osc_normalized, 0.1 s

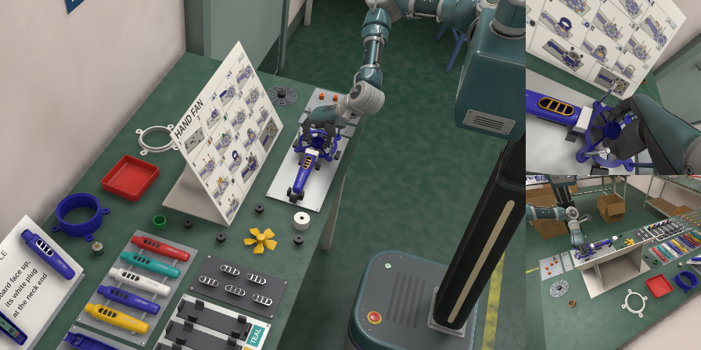R 425 -24 799, 2 4 -100, 98 -21 1, 31, tips 15 24 124, 24 67 125, 6 73 125, -10 42 56, -22 41 51. Base. Camera 197 1239 1963, 20 -67 -72, -94 -34 5

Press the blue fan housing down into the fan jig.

[0.000, -0.003, -0.017, 0.000, 0.000, 0.000, 0.66, 0.000, 0.000, 0.000, 0.000, 0.000, 0.000, 0.000, 0.000, 0.000, 0.000, 0.000, 0.000, 0.000, 0.000, 0.000, 0.000, 0.000, 0.000]
